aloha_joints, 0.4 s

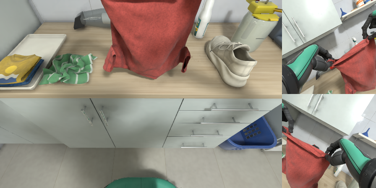R joints 100 72 -65 140 50 -56 69, 467 -108 1219, 58 34 -74, 74 17 65, 0, tips 17 43 122, 23 58 125, 6 56 124, -10 43 56, -22 42 51. L joints 96 69 -60 140 49 -59 70, 464 97 1218, 57 -35 -74, -74 17 -65, 0, tips 16 -42 123, 24 -53 125, 5 -51 124, -10 -43 56, -22 -42 51. Torso joints 248. Base. Head 0 46. Camera 131 0 1292, 60 0 -80, 0 -100 0
[1.672, 1.213, -1.050, 2.449, 0.853, -1.027, 1.221, 0.00, 0.016, -0.042, 0.123, 0.024, -0.053, 0.125, 0.005, -0.051, 0.124, -0.010, -0.043, 0.056, -0.022, -0.042, 0.051, 1.754, 1.261, -1.133, 2.442, 0.878, -0.981, 1.205, 0.00, 0.017, 0.043, 0.122, 0.023, 0.058, 0.125, 0.006, 0.056, 0.124, -0.010, 0.043, 0.056, -0.022, 0.042, 0.051, 0.248, 0.000, 0.000, 0.000, 0.001, 0.801]

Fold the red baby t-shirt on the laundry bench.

[1.755, 1.151, -1.020, 2.439, 1.038, -1.225, 1.208, 0.00, 0.017, -0.057, 0.117, 0.022, -0.044, 0.121, 0.005, -0.045, 0.120, -0.010, -0.043, 0.056, -0.021, -0.042, 0.051, 1.829, 1.210, -1.097, 2.438, 1.067, -1.166, 1.186, 0.00, 0.017, 0.055, 0.117, 0.022, 0.048, 0.122, 0.005, 0.049, 0.121, -0.011, 0.043, 0.055, -0.022, 0.042, 0.051, 0.248, 0.000, 0.000, 0.000, 0.002, 0.801]
